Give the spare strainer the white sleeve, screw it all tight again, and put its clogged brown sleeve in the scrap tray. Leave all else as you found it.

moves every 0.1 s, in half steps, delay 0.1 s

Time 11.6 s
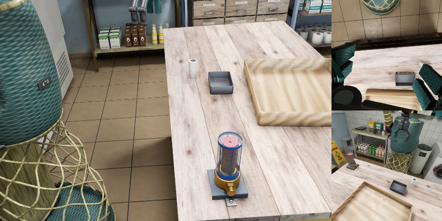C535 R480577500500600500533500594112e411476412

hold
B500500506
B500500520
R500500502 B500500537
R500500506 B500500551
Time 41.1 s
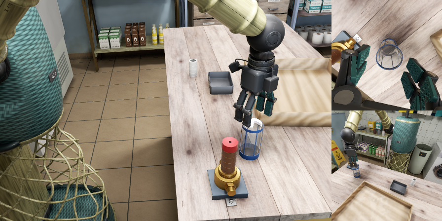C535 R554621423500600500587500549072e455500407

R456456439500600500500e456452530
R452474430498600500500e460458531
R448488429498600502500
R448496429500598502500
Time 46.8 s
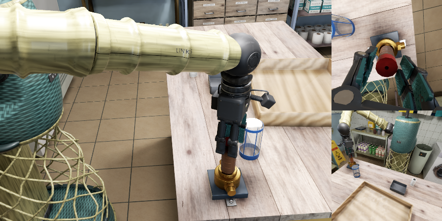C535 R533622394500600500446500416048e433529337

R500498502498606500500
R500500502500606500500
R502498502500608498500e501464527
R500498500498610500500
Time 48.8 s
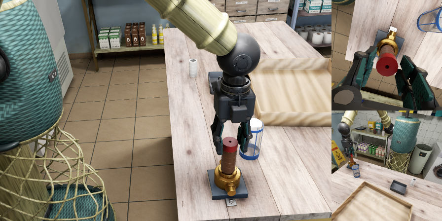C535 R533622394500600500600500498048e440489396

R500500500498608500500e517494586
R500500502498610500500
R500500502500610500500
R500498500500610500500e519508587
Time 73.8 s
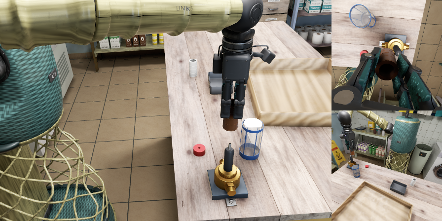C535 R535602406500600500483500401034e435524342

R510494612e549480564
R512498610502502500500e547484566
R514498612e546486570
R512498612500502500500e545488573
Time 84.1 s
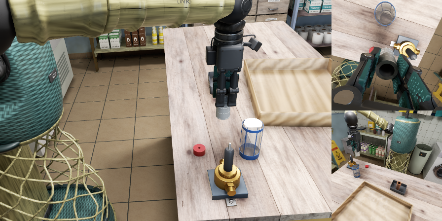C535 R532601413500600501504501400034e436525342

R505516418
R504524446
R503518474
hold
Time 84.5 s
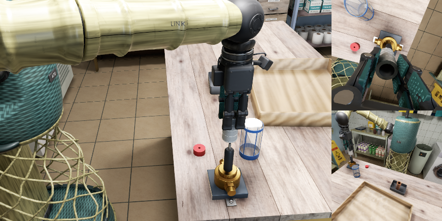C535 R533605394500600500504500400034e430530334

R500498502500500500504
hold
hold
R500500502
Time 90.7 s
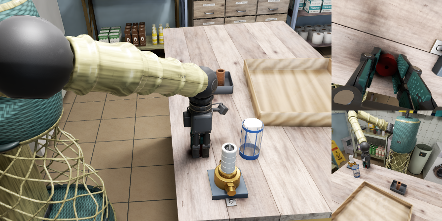C535 R518656428500600500505500400034e451541347

hold
R498470502
R500438500
R502410498e468466486
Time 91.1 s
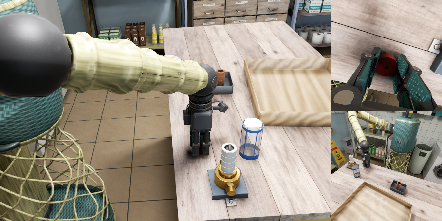C535 R518652428500600500505500400033e450540346

R503398492500500500500e464464485
R507394485e462462485
R512396478e464466485
R517404462e464476483
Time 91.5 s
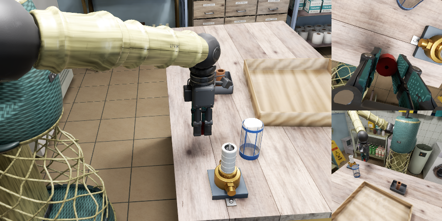C535 R519630425500600500505500400033e443532343

R524414447e465484479
R533438431
R540460416500502500500
R541484408
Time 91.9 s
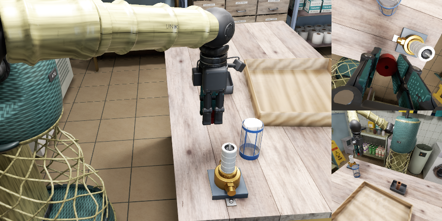C535 R525614412500600500505500400033e435529339

R539500408e486524475
R531518430
R521530455
R510522481
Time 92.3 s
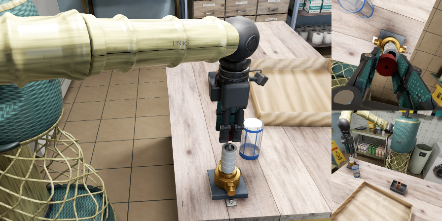C535 R532615395500600501504501400033e432533334

hold
hold
hold
hold
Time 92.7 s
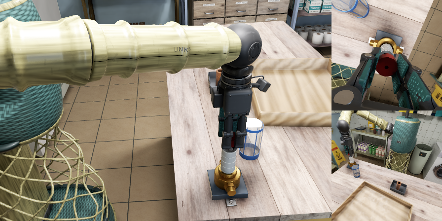C535 R533617394500600500505500400033e432534333

hold
R502504502
R502506502
R500510502
R500510500
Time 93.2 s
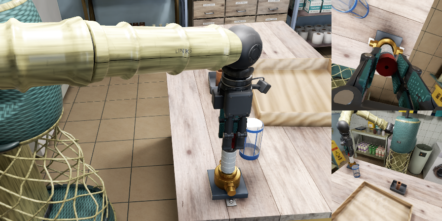C535 R533618394500600500505500400033e433534334

R500510500
R500510500
R500510500
R500506500
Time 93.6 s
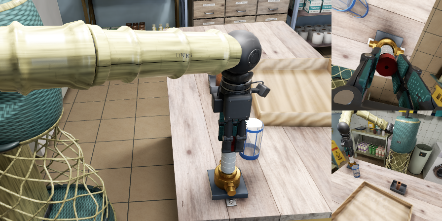C535 R533620394500600500505500400033e433535333

hold
hold
R500502500500544500500e498494502
R500500500500588500500
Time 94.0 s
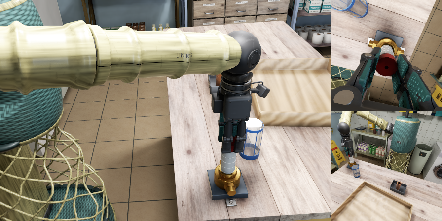C535 R533620394500600500501500400033e433535334

R500500500500604500500e497474514
R500500500500606500500
R500500500498606500500e499472516
R500500500498606500500
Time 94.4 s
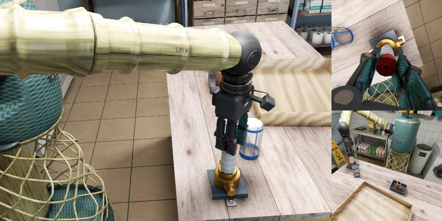C535 R533620394500600500423500436033e433529337

R500500500498606500500
R500502500498606500500e500466524
R500502500498606500500
R500502500498608500500e502464531
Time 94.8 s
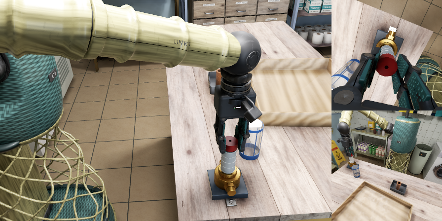C535 R533621394500600501400500501033e433523341

R500502500498610500500
R500502500498610502500e505458540
R500502500498610502500
R500502500498610502500e507456550
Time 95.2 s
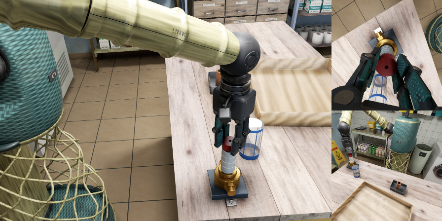C535 R533621394500600501433499574033e433515348

R500502498498612502500
R500502498498612502500e510456557
R502502498498610502500
R502502498498610502500e512458567
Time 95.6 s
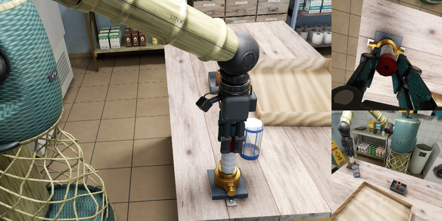C535 R533621394501600501511499599033e434505359

R502502498498610502500
R502502498500610502500
R500502498500610502500e514466580
R500502498500610502500
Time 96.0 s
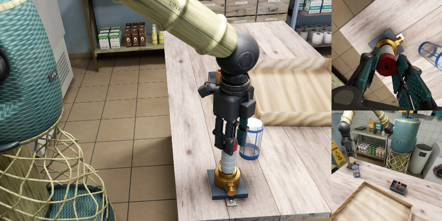C535 R533621394501600501581499559033e436496374

R500502498500610502500e517474584
R500502498500610502500
R500502498500610502500e519482587
R500502498500612502500
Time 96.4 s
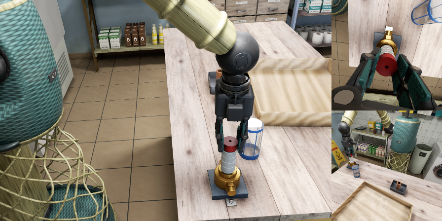C535 R533621394501600500595499470033e439488397

R500502498500612502500e521492587
R500502498500610502500
R500502498500610502500e521504587
R500502498500610502515
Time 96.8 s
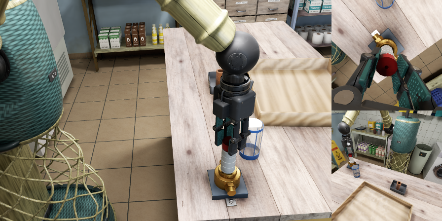C535 R533621394501600500550500413033e442487411

R500500498500582502500
R500498500500536502500e510506543
R499498504500508500500
hold
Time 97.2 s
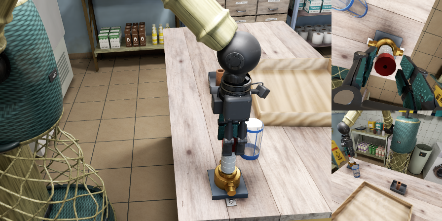C535 R533621393500600500504500400049e445488426

hold
hold
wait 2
R498500498
hold
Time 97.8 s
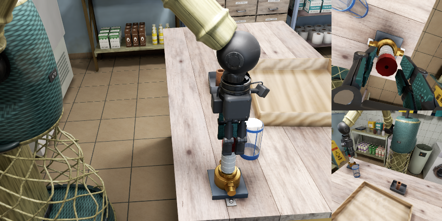C535 R533621394500600500505500400049e446488426

hold
hold
R500500500500454500500
R500502500500408500500
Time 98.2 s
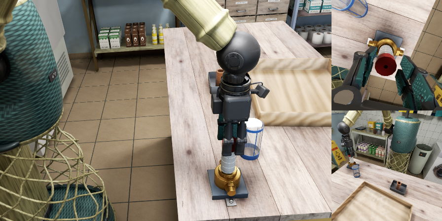C535 R533621393500600500509500400049e445488426

R498502500502390500500
R498502500502390502500e482498409
R500500502500390500500
R500500502500390500500e482508409
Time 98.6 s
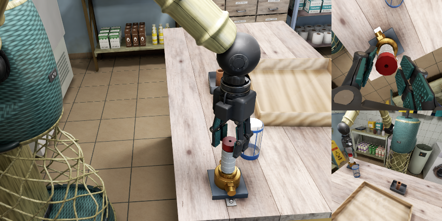C535 R533622393500600500579500439049e442487409

R500500500500390500500
R500498498502390500500
R500500500502390500500e486524410
R500500502500392500500e486530412
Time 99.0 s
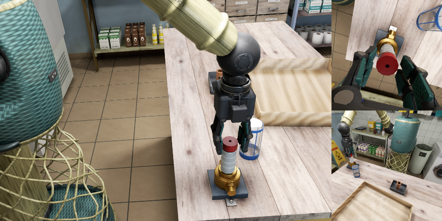C535 R533621393500600500598500518049e439490390

R500500502500392500500
R500500502500390500500
R500500502500390500500e490540421
R500500500502390502500
